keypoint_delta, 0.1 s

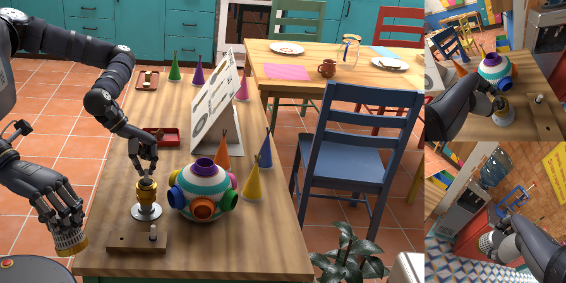R -232 541 615, 33 92 -21, 89 -37 -26, 41, tips 15 20 124, 21 76 125, 4 76 125, -12 71 122, -28 73 110. L -132 674 995, 15 91 -39, -94 0 -35, 1, tips 15 -36 124, 16 -58 125, 6 -45 62, -10 -43 56, -22 -42 51. Base. Camera 1615, 4 50 87, 100 -7 0

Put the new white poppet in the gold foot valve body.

R500500500513494496487505504t503529492i499481495m500491498r500500500l500500500 L500506500504500501496500498t503484494i503516494m500500500r500500500l501500500 B500500500
